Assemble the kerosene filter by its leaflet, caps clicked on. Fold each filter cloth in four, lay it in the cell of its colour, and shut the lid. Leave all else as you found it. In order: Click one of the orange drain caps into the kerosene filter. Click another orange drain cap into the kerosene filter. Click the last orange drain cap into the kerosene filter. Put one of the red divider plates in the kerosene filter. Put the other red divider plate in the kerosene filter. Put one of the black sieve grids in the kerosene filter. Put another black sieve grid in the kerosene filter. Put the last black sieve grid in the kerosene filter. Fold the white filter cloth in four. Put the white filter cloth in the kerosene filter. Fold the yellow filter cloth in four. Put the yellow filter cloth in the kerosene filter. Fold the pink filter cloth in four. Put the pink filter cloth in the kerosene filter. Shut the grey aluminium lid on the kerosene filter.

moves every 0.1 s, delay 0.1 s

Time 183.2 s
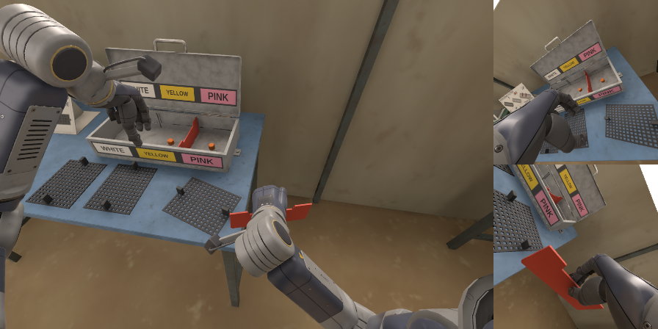C545 R515624324533591525488477597000t515539625i525552626m506554625r490543556l478542551e555637265 L442576346500600500512500401040t515481625i524426626m506426625r490460566l479461560e399578289 E492545

B498532473
B498525479
B499517486
B499510492
B500505497
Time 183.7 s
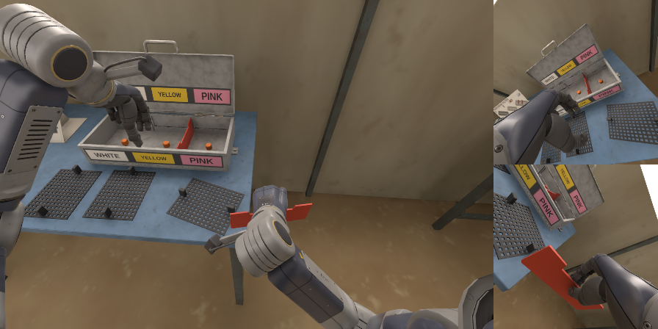C545 R516624324533591525488477597000t515539625i525552626m506554625r490543556l478542551e553637263 L442576346500600500512500401040t515481625i524426626m506426625r490460566l479461560e398578290 E492545

B503506498
B507514496
B511524492
B515532490
Rt505524490i496490496m499491495 B519539488
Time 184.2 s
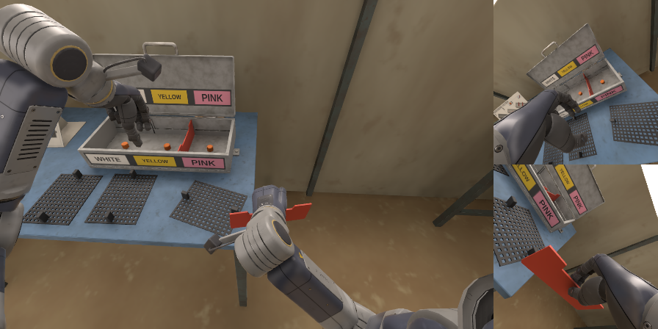C545 R514624324532591525489477597000t515539625i525552626m506554625r490543556l478542551e553637263 L441576346500600500512500401040t515481625i524426626m506426625r490460566l479461560e397578289 E492545

B523546485
B526551483
B527555482
B529558481
B530560480
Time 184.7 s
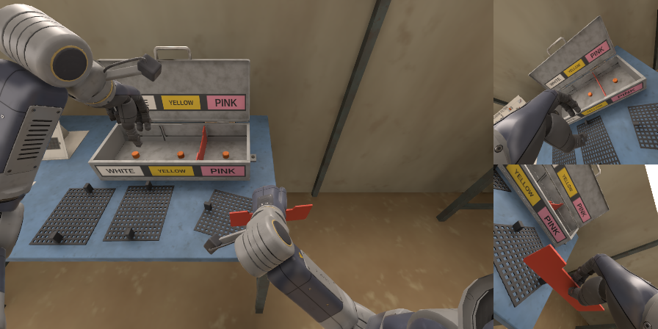C545 R515624324532591525488478597000t515539625i524552626m506553624r490543556l478542551e555636262 L441576346500600500512500401040t515481625i524426626m506426625r490460566l479461560e400578288 E492545

B530561480
B530561481
B529559481
B528555482
B526551483
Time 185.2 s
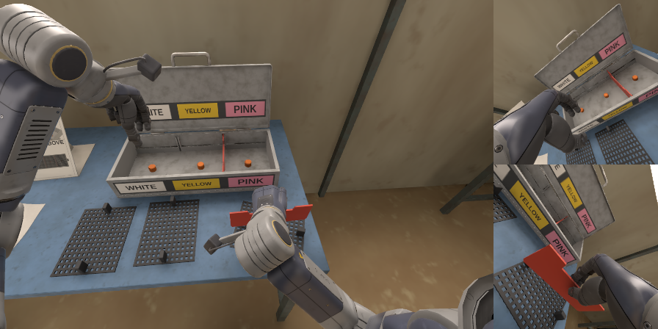C545 R515624324533591525488478597000t515539625i524552626m506553624r490543556l478542551e556637262 L442576346500600500512500401040t515481625i524426626m506426625r490460566l479461560e401578288 E492545

B523547485
B520541487
B516533489
B512525492
B508517494
